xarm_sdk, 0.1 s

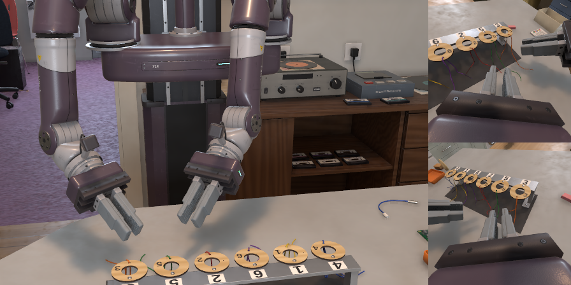R 552 -175 872, 69 51 -51, 59 -81 -2, 14. L 523 -68 868, 64 -55 -54, -66 -76 -1, 18. Base. Camera 1310 -164 1303, -92 16 -35, 17 98 0
right.set_servo_cartesian([551.7, -175.4, 871.9, -177.6, -59.0, 33.8])
right.set_gripper_position(127)
left.set_servo_cartesian([523.4, -68.0, 868.2, -178.5, -57.4, -42.2])
left.set_gripper_position(163)
base.move(0.0, 0.0, 0.0)

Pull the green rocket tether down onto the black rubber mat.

right.set_servo_cartesian([529.2, -200.2, 875.8, -177.2, -58.8, 31.5])
right.set_gripper_position(488)
left.set_servo_cartesian([518.1, -26.0, 881.0, -178.9, -58.0, -43.1])
left.set_gripper_position(524)
